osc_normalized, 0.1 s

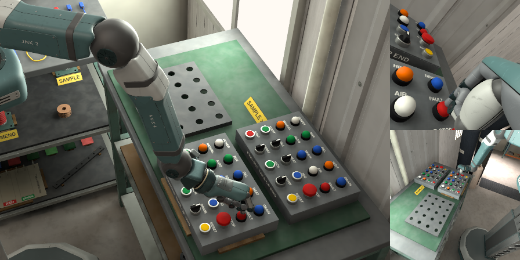R 497 -465 89, 20 -23 -95, 63 -71 31, 0, tips 21 44 80, 17 48 125, 6 44 74. Camera -114 -1072 1276, 41 56 -72, 82 -58 2

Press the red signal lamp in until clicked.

[-0.025, 0.003, 0.060, 0.005, 0.000, -0.008, 1.00, 0.000, 0.000, 0.000, 0.000, 0.000, 0.000, 0.000, 0.000, 0.000]
